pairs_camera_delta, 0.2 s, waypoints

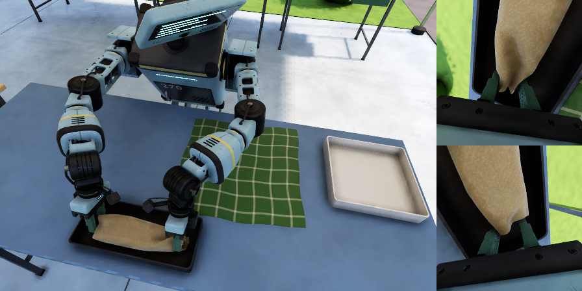R -363 232 736, -9 87 48, -18 46 -87, 34. L -111 275 707, -10 87 49, 16 -47 87, 34. Base. Camera 750, 3 -65 -76

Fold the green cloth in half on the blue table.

L: position x=+0 y=+0 z=+0 rotation rx=-0.1 ry=+0.0 rz=+0.0 | base forward=+0 left=+0 turn_left=+0.0
